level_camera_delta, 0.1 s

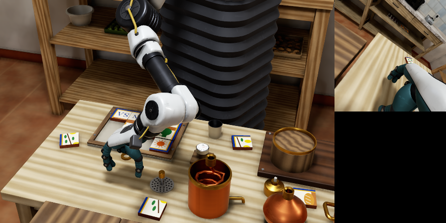R -112 760 880, 0 100 0, -91 0 41, 63, tips 15 8 125, 23 85 126, 6 85 125, -10 40 66, -21 40 59. Base. Camera 1579, 0 56 83, 100 0 0

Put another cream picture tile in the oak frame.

R500500501500500500499t500500500i500499500m500500500r500500500l500500500 B535484534
